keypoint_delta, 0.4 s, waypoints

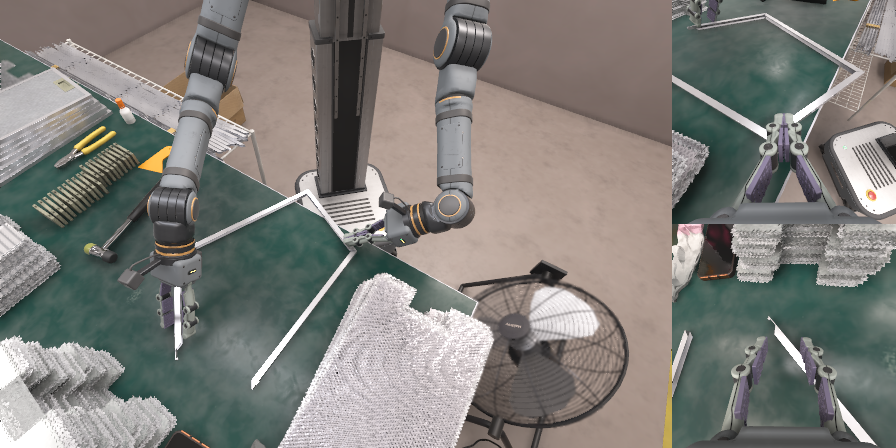R -292 646 206, -11 78 -61, -89 20 41, 44. L 45 648 396, -82 57 5, 6 0 100, 0. Camera 1436, 1 83 56, 100 -1 0

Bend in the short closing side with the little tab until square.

R525502517529502512530501487 L499506502502502499502502499
